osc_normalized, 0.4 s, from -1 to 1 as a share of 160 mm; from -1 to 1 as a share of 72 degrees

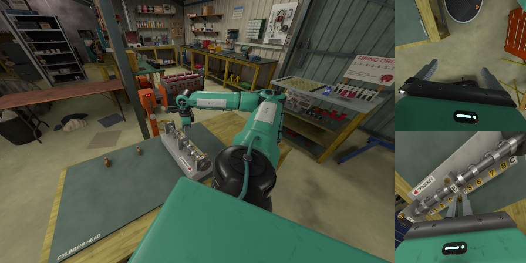R 390 -593 188, 1 0 -100, 56 -83 0, 11. L 377 296 575, -1 0 -100, -57 82 1, 110. Base. Head -66 38. Camera 89 -80 665, 32 -71 -62, -91 -41 0

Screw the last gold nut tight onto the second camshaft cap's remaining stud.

[0.000, 0.000, -0.041, 0.000, 0.000, 0.000, 1.00, 0.000, 0.003, -0.001, 0.000, 0.000, 0.000, -1.00, 0.000, 0.000, 0.000, 0.000, 0.000]
